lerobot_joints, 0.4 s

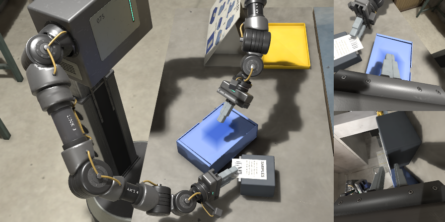R joints 49 31 -98 65 19 33 -28, 599 -91 77, 37 92 -14, -6 -13 -99, 25. L joints 82 28 -107 95 -33 19 -125, 490 33 168, -18 -69 -70, -97 25 0, 0. Torso joints 834. Base. Camera 933 -772 1259, -43 51 -75, 83 55 -11
{"right_j1.pos": 49.2, "right_j2.pos": 30.9, "right_j3.pos": -98.1, "right_j4.pos": 64.8, "right_j5.pos": 18.8, "right_j6.pos": 33.0, "right_j7.pos": -28.4, "right_grip.pos": 22, "left_j1.pos": 82.0, "left_j2.pos": 28.3, "left_j3.pos": -107.3, "left_j4.pos": 95.1, "left_j5.pos": -33.4, "left_j6.pos": 18.9, "left_j7.pos": -124.5, "left_grip.pos": 0, "t1.pos": 834.1, "forward.pos": 0.0, "left.pos": 0.0, "turn_left.pos": 0.0}

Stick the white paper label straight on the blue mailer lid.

{"right_j1.pos": 49.2, "right_j2.pos": 30.9, "right_j3.pos": -98.2, "right_j4.pos": 64.8, "right_j5.pos": 18.8, "right_j6.pos": 32.8, "right_j7.pos": -28.5, "right_grip.pos": 0, "left_j1.pos": 82.0, "left_j2.pos": 28.3, "left_j3.pos": -107.3, "left_j4.pos": 95.0, "left_j5.pos": -33.4, "left_j6.pos": 18.9, "left_j7.pos": -124.6, "left_grip.pos": 0, "t1.pos": 834.1, "forward.pos": 0.0, "left.pos": 0.0, "turn_left.pos": 0.0}
